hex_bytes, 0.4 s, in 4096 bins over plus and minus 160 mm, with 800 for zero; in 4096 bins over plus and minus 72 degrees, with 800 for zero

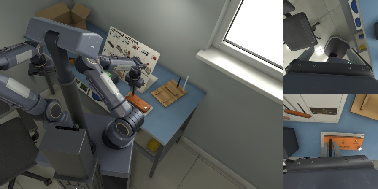R 35 1036 843, 0 100 0, 86 0 -51, 17. L -459 907 777, 0 100 0, 95 0 31, 110. Base. Camera 1119, 7 79 61, 100 -8 0

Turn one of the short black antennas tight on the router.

7FD8027FD7FB7F9273D8F800800800800800800000800800800
